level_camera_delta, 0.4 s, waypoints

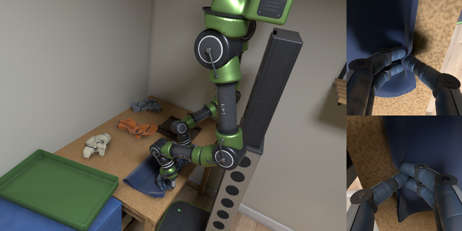R 169 920 979, -5 100 3, -87 -6 49, 0, tips 0 -2 143, 12 4 146, -12 6 146. L 75 920 796, -6 100 3, 87 6 -50, 0, tips 0 8 146, 12 -7 147, -12 -7 147. Base. Camera 939, 7 52 85, 99 -13 0

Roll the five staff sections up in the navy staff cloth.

R502482500500500501501t500516491i500485492m500484492 L495481502501500501500t500477487i500517492m500517492 B500500500
